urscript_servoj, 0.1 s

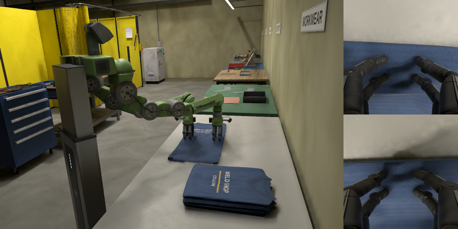R joints 8 46 25 26 140 119 -85, 676 -284 821, 0 0 -100, -80 -60 0, 44, tips 19 -30 147, 18 30 147, -18 30 147, -18 -30 147. L joints -35 45 11 50 131 134 22, 561 -133 822, 0 0 -100, 80 60 0, 45, tips 18 30 147, 18 -30 146, -18 -30 147, -18 30 146. Torso joints 628. Base. Camera -496 -1363 1448, 58 77 -28, 79 -61 -5
servoj([0.1434, 0.8002, 0.4339, 0.4548, 2.4379, 2.0781, -1.4879]) # right
rq_move(166) # right
set_thumb([0.019, -0.030, 0.147]) # right
set_index([0.018, 0.030, 0.147]) # right
set_middle([-0.018, 0.030, 0.147]) # right
set_ring([-0.018, -0.030, 0.147]) # right
servoj([-0.6028, 0.7820, 0.1846, 0.8740, 2.2795, 2.3309, 0.3804]) # left
rq_move(165) # left
set_thumb([0.018, 0.030, 0.147]) # left
set_index([0.018, -0.030, 0.146]) # left
set_middle([-0.018, -0.030, 0.147]) # left
set_ring([-0.018, 0.030, 0.146]) # left
set_torso([0.628])
set_base([0.000, 0.000, 0.0000])

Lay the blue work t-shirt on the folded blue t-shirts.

servoj([0.1443, 0.7964, 0.4349, 0.4568, 2.4388, 2.0768, -1.4878]) # right
set_middle([-0.018, 0.029, 0.147]) # right
servoj([-0.6026, 0.7829, 0.1801, 0.8733, 2.2846, 2.3234, 0.3853]) # left
rq_move(164) # left
set_middle([-0.018, -0.029, 0.147]) # left
